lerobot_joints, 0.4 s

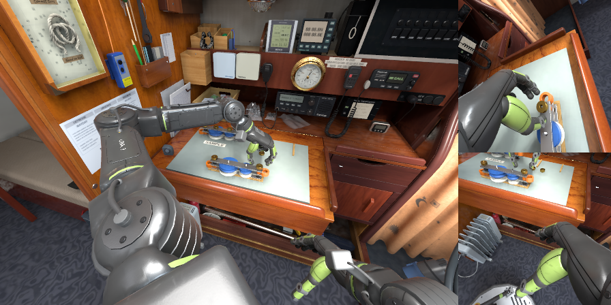R joints 24 -6 -44 120 -146 101 -144, 281 141 63, -42 30 -86, 73 67 -12, 96, tips 15 -12 123, 21 106 124, 4 106 125, -13 107 122, -28 104 102. L joints 107 95 -108 106 100 -54 -20, 410 446 92, 0 1 -100, -89 45 0, 40, tips 15 -19 124, 24 -74 125, 6 -74 125, -10 -40 66, -21 -39 60. Torso joints 346. Base. Head 59 38. Camera 64 78 526, 40 67 -62, 86 -51 0
{"right_j1.pos": 24.5, "right_j2.pos": -6.4, "right_j3.pos": -44.3, "right_j4.pos": 119.6, "right_j5.pos": -145.7, "right_j6.pos": 100.9, "right_j7.pos": -144.1, "right_grip.pos": 100, "right_thumb_x.pos": 15.0, "right_thumb_y.pos": -12.0, "right_thumb_z.pos": 123.1, "right_index_x.pos": 21.1, "right_index_y.pos": 105.7, "right_index_z.pos": 124.2, "right_middle_x.pos": 4.0, "right_middle_y.pos": 106.3, "right_middle_z.pos": 125.3, "right_ring_x.pos": -12.5, "right_ring_y.pos": 106.7, "right_ring_z.pos": 121.6, "right_little_x.pos": -28.1, "right_little_y.pos": 104.4, "right_little_z.pos": 102.2, "left_j1.pos": 106.5, "left_j2.pos": 95.1, "left_j3.pos": -108.0, "left_j4.pos": 105.6, "left_j5.pos": 99.7, "left_j6.pos": -53.8, "left_j7.pos": -20.3, "left_grip.pos": 41, "left_thumb_x.pos": 15.1, "left_thumb_y.pos": -19.4, "left_thumb_z.pos": 124.1, "left_index_x.pos": 23.6, "left_index_y.pos": -74.1, "left_index_z.pos": 124.9, "left_middle_x.pos": 6.1, "left_middle_y.pos": -74.3, "left_middle_z.pos": 125.4, "left_ring_x.pos": -9.7, "left_ring_y.pos": -40.1, "left_ring_z.pos": 66.2, "left_little_x.pos": -21.1, "left_little_y.pos": -39.2, "left_little_z.pos": 59.7, "t1.pos": 345.6, "forward.pos": 0.0, "left.pos": 0.0, "turn_left.pos": 0.0, "pan.pos": 59.4, "tilt.pos": 38.5}

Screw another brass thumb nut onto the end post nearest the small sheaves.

{"right_j1.pos": 24.6, "right_j2.pos": -6.5, "right_j3.pos": -44.3, "right_j4.pos": 119.6, "right_j5.pos": -145.7, "right_j6.pos": 101.0, "right_j7.pos": -144.0, "right_grip.pos": 100, "right_thumb_x.pos": 14.9, "right_thumb_y.pos": -12.0, "right_thumb_z.pos": 123.1, "right_index_x.pos": 21.1, "right_index_y.pos": 105.6, "right_index_z.pos": 124.2, "right_middle_x.pos": 3.9, "right_middle_y.pos": 106.3, "right_middle_z.pos": 125.3, "right_ring_x.pos": -12.6, "right_ring_y.pos": 106.7, "right_ring_z.pos": 121.6, "right_little_x.pos": -28.2, "right_little_y.pos": 104.3, "right_little_z.pos": 102.2, "left_j1.pos": 103.6, "left_j2.pos": 95.7, "left_j3.pos": -105.3, "left_j4.pos": 119.0, "left_j5.pos": 65.1, "left_j6.pos": -59.3, "left_j7.pos": 39.7, "left_grip.pos": 42, "left_thumb_x.pos": 15.3, "left_thumb_y.pos": -19.1, "left_thumb_z.pos": 124.1, "left_index_x.pos": 23.6, "left_index_y.pos": -74.1, "left_index_z.pos": 124.9, "left_middle_x.pos": 6.0, "left_middle_y.pos": -74.4, "left_middle_z.pos": 125.4, "left_ring_x.pos": -9.7, "left_ring_y.pos": -40.1, "left_ring_z.pos": 66.3, "left_little_x.pos": -20.8, "left_little_y.pos": -39.2, "left_little_z.pos": 59.8, "t1.pos": 344.9, "forward.pos": 0.1, "left.pos": -0.1, "turn_left.pos": 0.0, "pan.pos": 59.4, "tilt.pos": 38.5}
